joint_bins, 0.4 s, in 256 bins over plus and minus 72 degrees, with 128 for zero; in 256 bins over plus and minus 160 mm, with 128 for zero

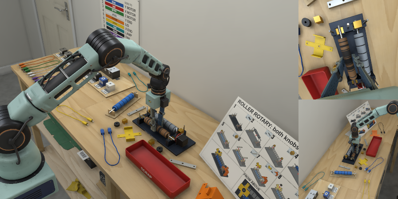R joints 10 55 20 78 -21 51 -75, 624 24 53, 0 0 -100, 100 2 0, 29. Torso joints 435. Base. Camera -72 -739 888, 54 63 -56, 77 -64 2

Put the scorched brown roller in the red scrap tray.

128 127 128 128 128 129 128 0 128 128 128 128
